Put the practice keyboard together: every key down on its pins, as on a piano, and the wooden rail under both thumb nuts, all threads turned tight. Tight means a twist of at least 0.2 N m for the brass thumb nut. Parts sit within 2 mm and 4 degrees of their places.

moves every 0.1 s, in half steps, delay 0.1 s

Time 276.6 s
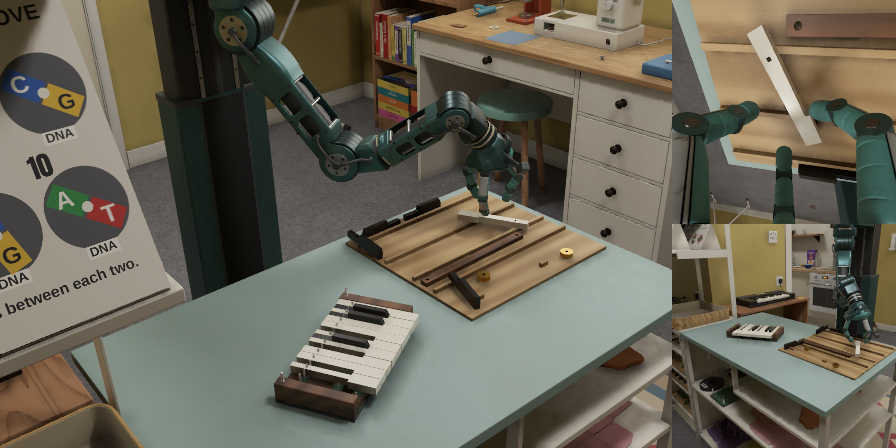C529 R576696625507599516401509488056t500464652i532518653m469518652e499672633

hold
hold
hold
R502490498500496500500t500505500i494497499m505497500
R502480498498488500500t500511500i489494499m509495500
R504482494494474500500t500502500i496498499m503498500
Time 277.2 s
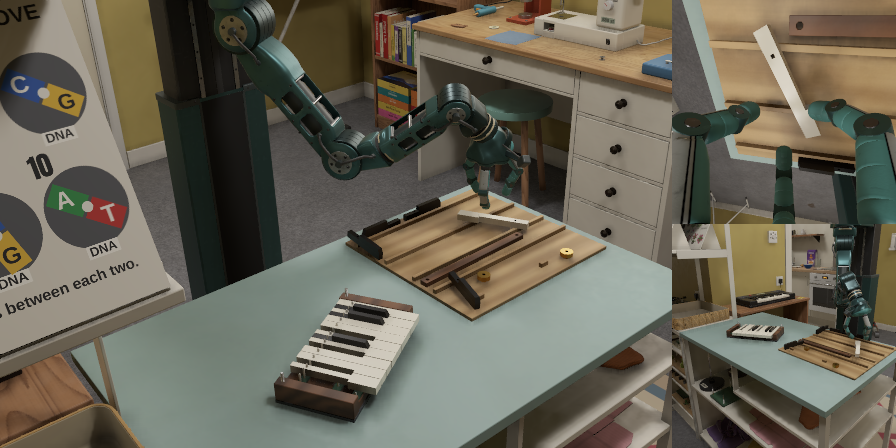C529 R576693625506599515402508485047t500468652i528516652m472516652e501671632

R509494493492460499500t500505499i492496498m507496498
R511502487492444499500t500503500i498499500m503498500
R513502483492434501500i497498501
R513502483490432501500t500504500m502499501
R513502485492434501500i497498499m503498499
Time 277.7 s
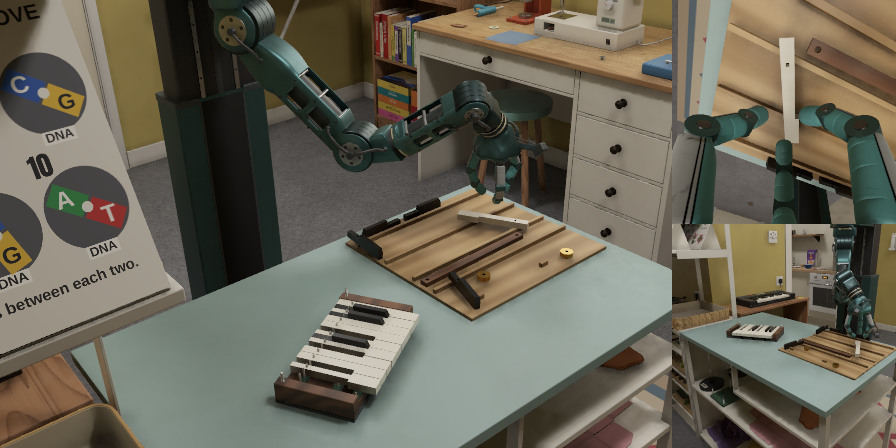C529 R578692622500600509420505440035t500474652i522513652m478513652e508663628

R511502489494438504500t500501500i499499500m501499500
R511504489496446504500t500502500i496498499m503498499
R509516493496458502500t500499500i501501500m499501500
R506530494498470502500t500500501i501500500
R502536498m499501501
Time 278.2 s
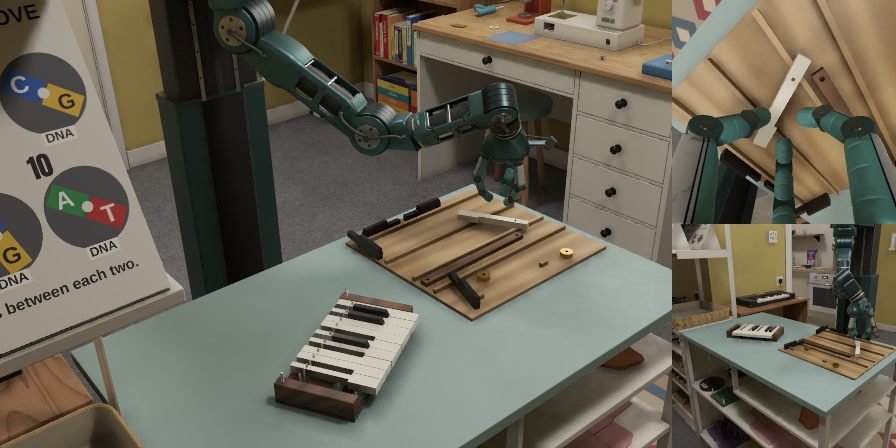C529 R580695619494600504453500412032t500475652i521512652m479512652e515654625

R502532498
R500522500498500500500
Rt500500499
hold
hold
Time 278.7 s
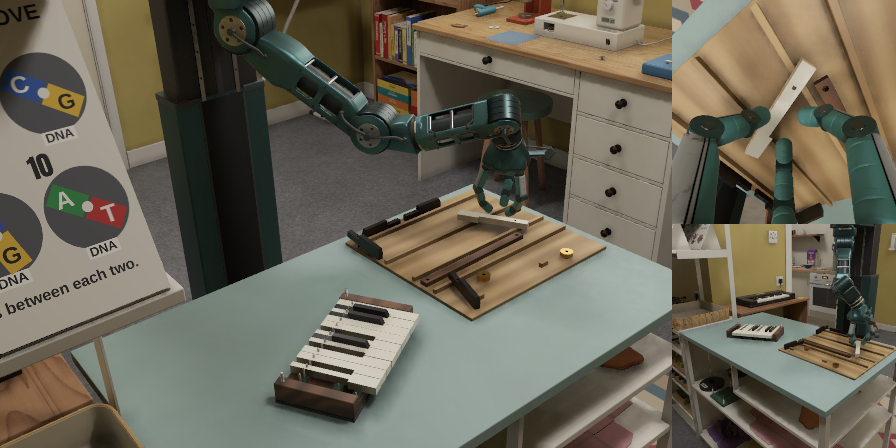C529 R581699619494600503454500411032t500476652i521512652m479512653e515654625

R500518500
R502532500
R500534500
R500524500
R500518500
R500514498
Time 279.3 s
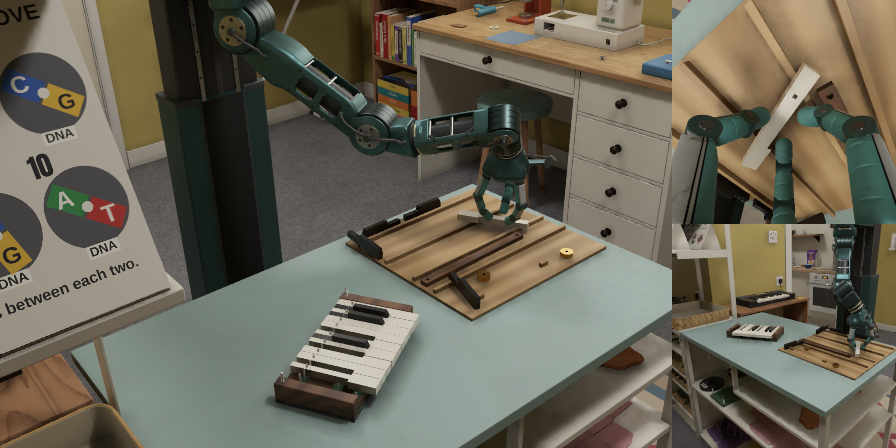C529 R581705619494600503454500411032t500476652i521512652m479512653e515655625

R500510498
R500508500
hold
hold
Rt500502501i499499501m503498500
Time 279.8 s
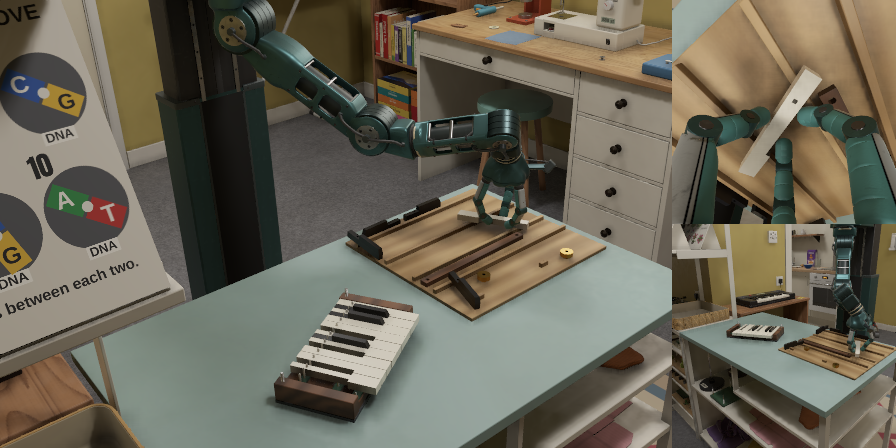C529 R581707619494600503454500411032t500476652i521512652m479512653e515655625

Rt500504501i497498501m505497500
Rt500505500
Rt500506500i495497500m505497500
Rt500502500i495497500m505497500
Ri494497499m501500499
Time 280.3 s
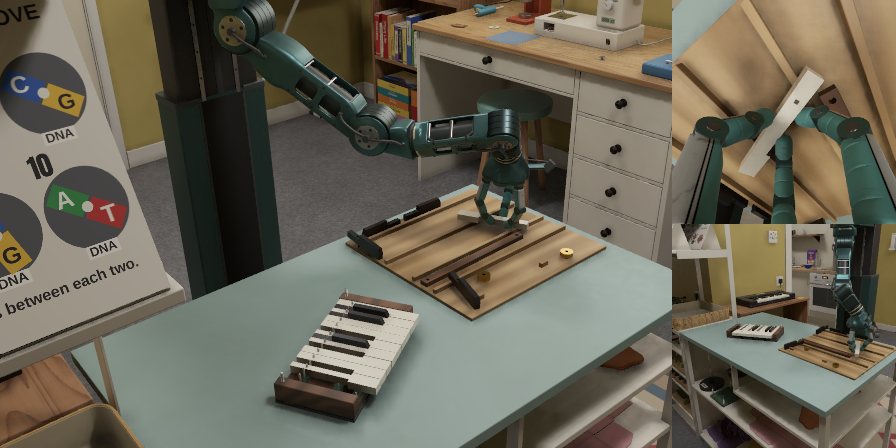C529 R581707619494600503454500411023t500480654i517510653m484509653e515655625

Rt500501499i494496499m500500499
Ri494496499
Ri494497499
Rt500506498i496498498m504498499
Rt500508497i494497496m507496497
